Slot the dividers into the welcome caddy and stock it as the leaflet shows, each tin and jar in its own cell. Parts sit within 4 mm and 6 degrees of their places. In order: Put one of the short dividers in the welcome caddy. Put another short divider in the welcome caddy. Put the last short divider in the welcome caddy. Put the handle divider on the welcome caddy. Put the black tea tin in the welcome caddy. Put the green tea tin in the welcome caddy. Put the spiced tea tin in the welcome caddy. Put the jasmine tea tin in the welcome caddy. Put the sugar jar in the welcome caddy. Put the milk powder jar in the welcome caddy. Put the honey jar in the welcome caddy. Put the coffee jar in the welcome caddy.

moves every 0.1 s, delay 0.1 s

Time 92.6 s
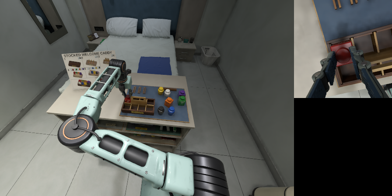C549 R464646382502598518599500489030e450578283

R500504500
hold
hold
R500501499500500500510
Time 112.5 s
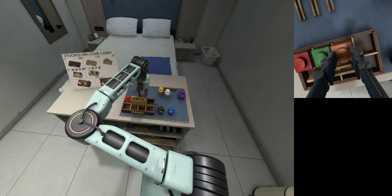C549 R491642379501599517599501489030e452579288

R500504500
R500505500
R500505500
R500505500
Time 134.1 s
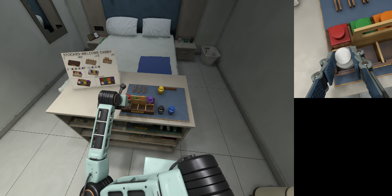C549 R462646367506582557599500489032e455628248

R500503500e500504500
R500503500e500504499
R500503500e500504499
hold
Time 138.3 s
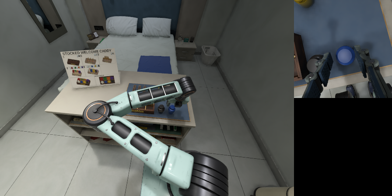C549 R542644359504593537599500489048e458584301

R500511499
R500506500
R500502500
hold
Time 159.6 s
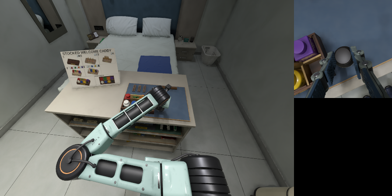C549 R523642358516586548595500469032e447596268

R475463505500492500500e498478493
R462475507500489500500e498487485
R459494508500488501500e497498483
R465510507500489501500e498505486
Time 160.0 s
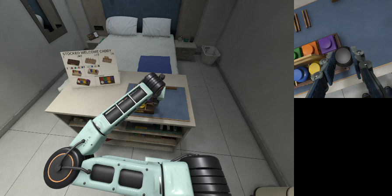C549 R511629361510587549598500481032e446589265

R479516504501493501500
R492515501
R499509500
hold
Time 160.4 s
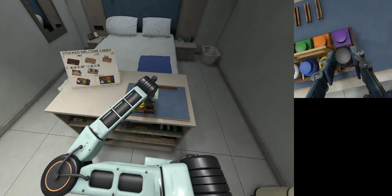C549 R503634362505586550599501489032e446590260

hold
hold
R501502500
R501504499
R500505499
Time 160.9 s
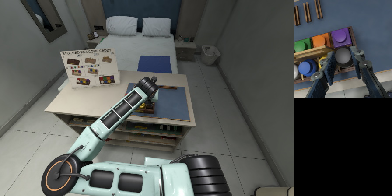C549 R503635362505586550599501489032e446591260

R500505500
R500505500
R500505500
R500505499
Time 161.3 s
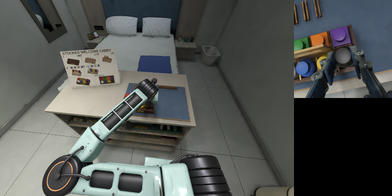C549 R503637362505586550599501489032e446592260

R500505500e500507499
R500505500
R501505500
R501505500
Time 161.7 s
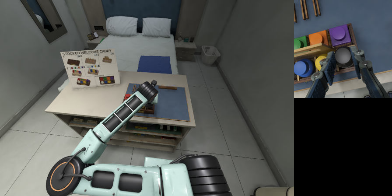C549 R503641362505586550599501489032e446595259

R500505500
R500505499
R500505499
R500505500
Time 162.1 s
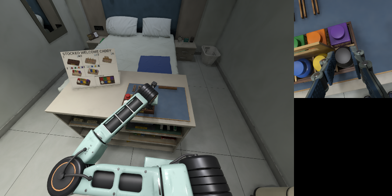C549 R504643362505586550599501489032e446596259

R500505500
R500504500
R500504500
R500505500
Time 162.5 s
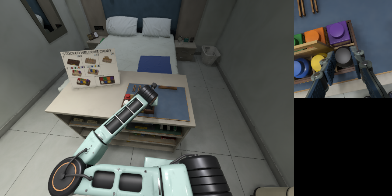C549 R504645362505586550599501489032e446597259

R500505500
hold
hold
R500501500500500500510
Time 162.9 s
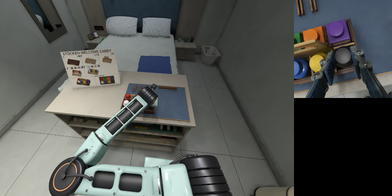C549 R504647362505586551599501489032e446598259

hold
hold
hold
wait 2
R500490500e500499502
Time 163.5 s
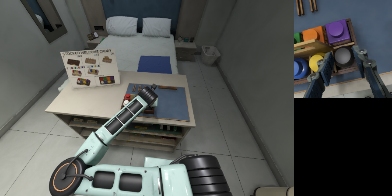C549 R504647362505586551599501489043e446598259

R500478500
R499466500
R497456500e498476502
R492450500501500499500
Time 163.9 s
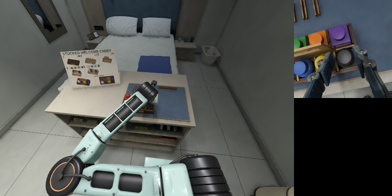C549 R503638362505586551599501489043e446593259

R487451501503500499540
R482457501504500500540e500488489
R480464501504500500540
R483475501503500499540
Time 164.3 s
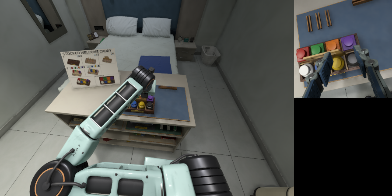C549 R498617362505584554599501489053e446585257

R488484501502500500540
R494493501501500500540
R498498500501500500540
R500500500501500500531
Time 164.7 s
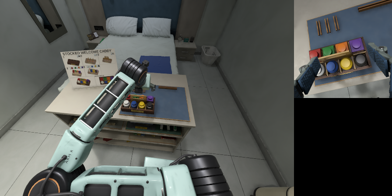C549 R493610363506583556599501489107e446583253

hold
hold
hold
hold
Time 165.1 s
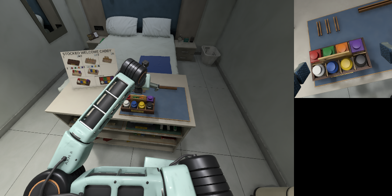C549 R493610363506582557599501489138e446584253

hold
hold
hold
hold
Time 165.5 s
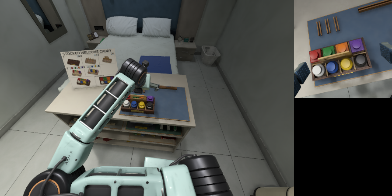C549 R493610363506582557599501489138e446584253

hold
hold
hold
hold
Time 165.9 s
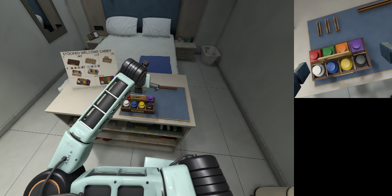C549 R493610363506582557599501489138e446584253

done
